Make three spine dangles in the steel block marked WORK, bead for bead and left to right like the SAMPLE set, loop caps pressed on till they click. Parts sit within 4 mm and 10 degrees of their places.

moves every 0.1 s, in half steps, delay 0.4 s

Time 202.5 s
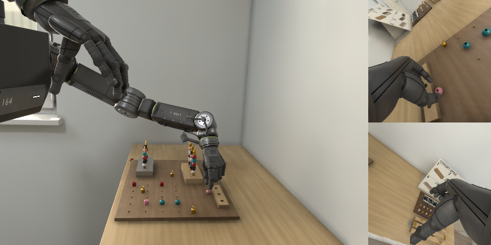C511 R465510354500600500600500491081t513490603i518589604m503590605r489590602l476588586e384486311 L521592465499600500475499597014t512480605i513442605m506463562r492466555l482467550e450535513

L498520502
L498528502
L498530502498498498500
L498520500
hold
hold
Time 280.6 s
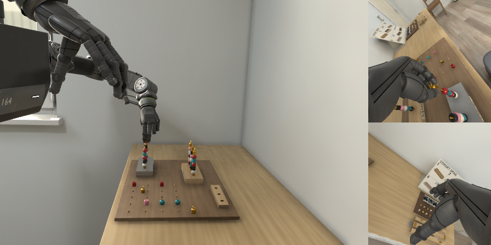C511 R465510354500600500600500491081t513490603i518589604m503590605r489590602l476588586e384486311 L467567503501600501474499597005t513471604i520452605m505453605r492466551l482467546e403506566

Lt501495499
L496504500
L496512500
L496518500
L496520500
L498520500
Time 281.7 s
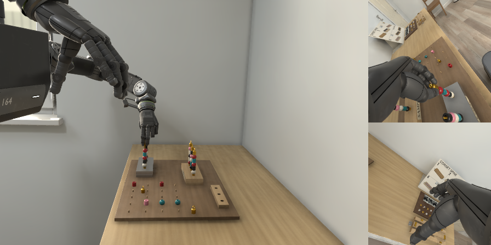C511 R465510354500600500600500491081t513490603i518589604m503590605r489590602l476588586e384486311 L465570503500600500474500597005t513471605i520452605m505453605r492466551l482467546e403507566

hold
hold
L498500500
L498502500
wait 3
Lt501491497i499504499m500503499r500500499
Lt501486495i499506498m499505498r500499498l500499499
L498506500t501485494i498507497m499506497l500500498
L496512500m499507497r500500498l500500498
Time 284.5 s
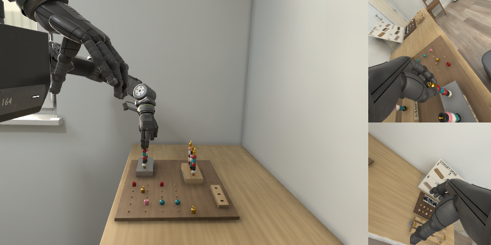C511 R465510354500600500600500491081t513490603i518589604m503590605r489590602l476588586e384486311 L465573503500600500474500597002t514468604i520452605m506455605r492464547l482465543e403508566

L498498500t500492497i499506498m500504498
hold
hold
L498492500t501493498i499505498m500503498
L498486500t501495499i499504499m500503499
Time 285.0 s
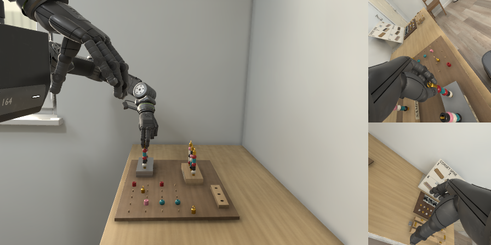C511 R465510355500600500600500491081t513490603i518589604m503590605r489590602l476588586e384486311 L465572504500600500474500597002t512468604i520452605m505454606r492464547l482465543e403507566

Lt501496499m500502499r500500501
Li499503499l500500501
L498502500t501496499r500500502
L498510500l500501502
L498516500r500501501
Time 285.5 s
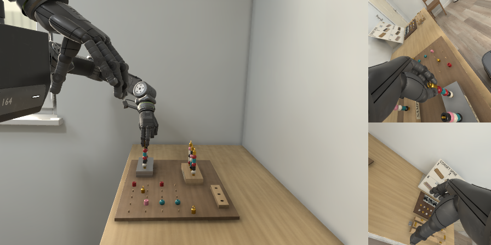C511 R465510355500600500600500491081t513490603i518589604m503590605r489590602l476588586e384486311 L465571504500600500474500597004t512469604i520452605m505453606r492464547l482465543e402507566

L498516500t501497499i499502499m500501499
L498512500t500499500i500501500m500500501r500500499l500499499
Lt499500500i500499500m500499501r500499499l500499499
Lt499501500i500498500m500498501
Lt500501500i500498500m500498500
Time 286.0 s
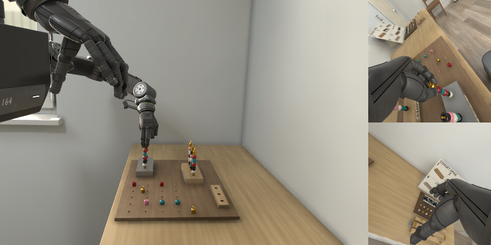C511 R465510354500600500600500491081t513490603i518589604m503590605r489590602l476588586e384486311 L465572504500600500474500597004t513470604i520452605m505454605r492465549l482466545e403507566

Lt500502499i500497500m500497499
Lt500504499i500495500m500494499r500501501l500500501
Lt500503500i500496500r500501504l501502502
Lr500500503l500501502
Lr500500503
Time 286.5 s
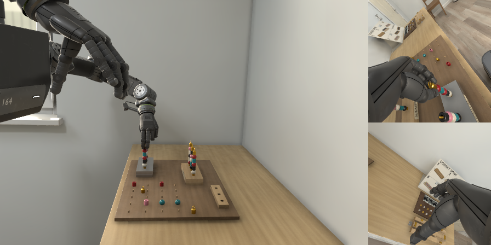C511 R465510355500600500600500491081t513490603i518589604m503590605r489590602l476588586e384486311 L465573504500600500474500597008t513472605i520450605m505452606r492464548l481465544e403508566

Lt500501500l501501502
Lr499500502l501501503
hold
Lr500500502
L498500500l500500501
Lr500501501
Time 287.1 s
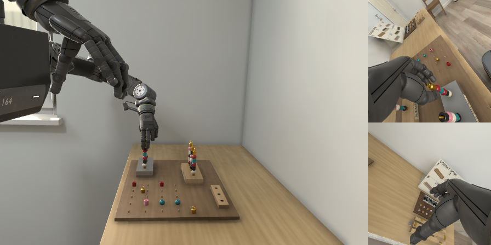C511 R465510355500600500600500491081t513490603i518589604m503590605r489590602l476588586e384486311 L465573504500600500474500597017t512475604i520446605m505446605r492465553l482467548e403508566

hold
L498496500
L498490500r500501501
L500488502t500496500i500504500m500505500
hold
Lt500496500i500505500m500505500
Lt500496500i500505500m500505500
Lt500496500i500505500m500505500
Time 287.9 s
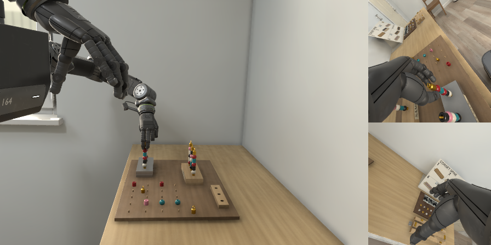C511 R465510354500600500600500491081t513490603i518589604m503590605r489590602l476588586e384486311 L465573504500600500474500597017t512476604i520446605m505446605r491466555l482468550e403508566

Lt500499500i500505500m500505500
Lt500497499i499502499m500501499
Lt501491497i498503498m500503498r500499498l500499499
Lt502484494i498505497m499504496r500500497l501500498
Lm499506497
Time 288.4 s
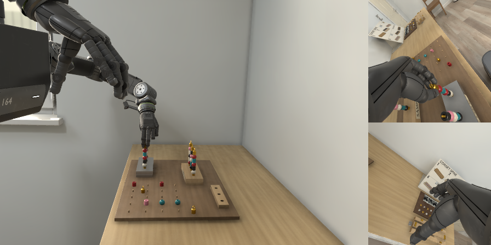C511 R465510354500600500600500491081t513490603i518589604m503590605r489590602l476588586e384486311 L466572504500600500474500597006t512471605i521452606m505453606r491467556l482468550e403507566

L496502500t502486495i499508497r500500498l501500498
L496510500r500500498l500500498
L496512500i498509497r500500498
L498512500r500500498l500500498
hold
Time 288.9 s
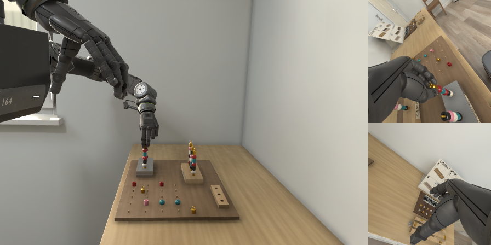C511 R465510355500600500600500491081t513490603i518589604m503590605r489590602l476588586e384486311 L466572504500600500474500597003t512469604i520452605m505454604r492466553l482467548e403507566

Lr500500498l500499498
hold
Lr500499498
hold
hold
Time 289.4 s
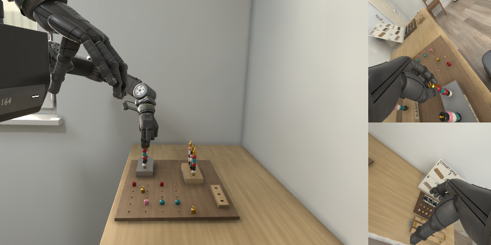C511 R465510354500600500600500491081t513490603i518589604m503590605r489590602l476588586e384486311 L465573504500600500474500597002t512469604i520453605m504455604r492466551l482467545e403508566

L498502500
L498500500t501490497i499506498m500503499r500499499l500499499
L498498502t500497499i500502499m500501499r500500499l500499500
L498500502t500501500i500499500m500499500r500501500l500500501
Lt500501500r500501501l500501501
Lt500502500i499498500m500498500
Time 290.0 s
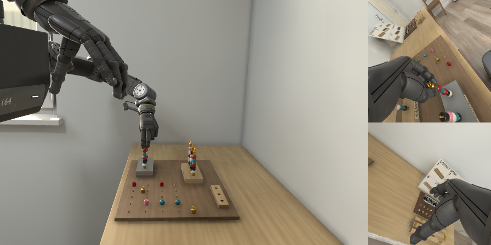C511 R465510354500600500600500491081t513490603i518589604m503590605r489590602l476588586e384486311 L465573504500600500474500597002t513469604i520453605m504455604r492466549l482466544e403508566

Lt500502500i500498500m500497500
Lt500503500i500497500m500496500
hold
Li500497500m500496501r500500502l500500501
Ll501501502
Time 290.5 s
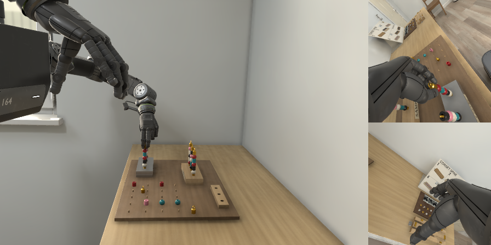C511 R465510354500600500600500491081t513490603i518589604m503590605r489590602l476588586e384486311 L465573504500600500474500597005t512471604i520451605m504454604r492466549l482466544e403508566

Lt500501501m501497501r500499504l501501504
Lr500500503
Lr500500504l500500503
hold
hold
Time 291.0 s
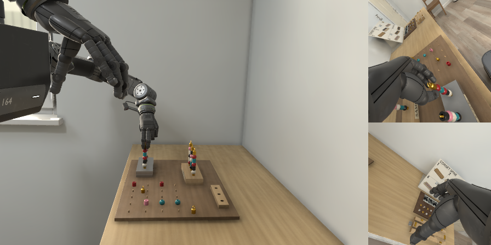C511 R465510354500600500600500491081t513490603i518589604m503590605r489590602l476588586e384486311 L465573504500600500474500597013t512474604i520447605m504448605r492466550l482467545e403508566

L498494500l500500501
L498490498t501495500i500503500m500503500
Lt501493500i500505500m500505500
Li500505500m500505500
Lt500494500i500505500m500505500
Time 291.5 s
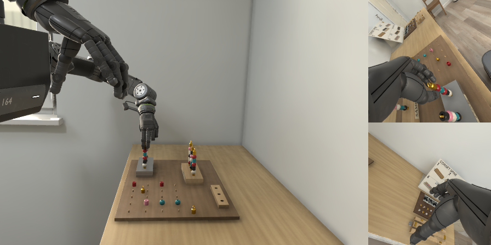C511 R465510354500600500600500491081t513490603i518589604m503590605r489590602l476588586e384486311 L465573504500600500474500597015t512475605i520446605m505447605r492466555l482467549e403508566

L498498500t500499500i499504500m500501500
Lt500493498i499502499m500502499
Lt501491497i499502499m500503498r500500498l501500498
L498494500t501490497i499504499m500505498
L496490500r500500497
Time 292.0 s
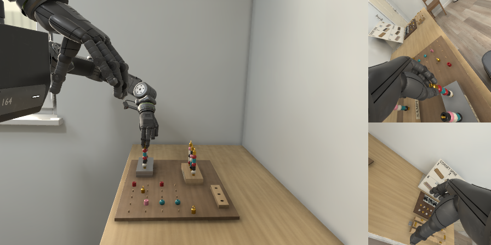C511 R465510354500600500600500491081t513490603i518589604m503590605r489590602l476588586e384486311 L465572504500600500474500597006t513470606i521451606m505451606r492466555l482467550e403507566

L496488500i499506498l500500498
hold
L498496500r500500498l500500498
hold
hold
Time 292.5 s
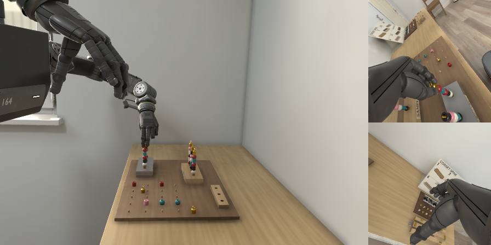C511 R465510355500600500600500491081t513490603i518589604m503590605r489590602l476588586e384486311 L465571504500600500474500597004t513468605i520451606m506451606r492466553l483467548e403507566

L498504500
L498508500t501493498i499503499m500503499r500499499l500499500
L498508500t500498500i500501500m500501500r500499500
Lt500501500i500499500m500499500r500500501l500500501
Lt500501500i500499500m500499500r500501501l500501500
Lt500502500i500498500m500498500
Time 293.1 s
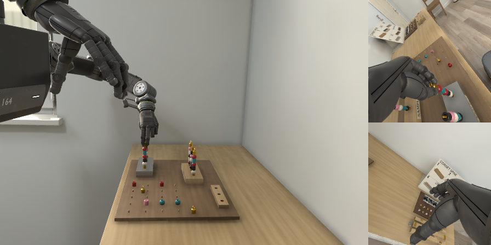C511 R465510354500600500600500491081t513490603i518589604m503590605r489590602l476588586e384486311 L465571504500600500474500597004t513469605i520452606m506452606r492466551l482467546e402506566

Lt500502500i500497500m500497500
Lt500506499i500495499m500494499l500500501
Lm500496499r500500502l500500502
Lt500504499i499498499r500500503
Lt500501500i499500500l500499502
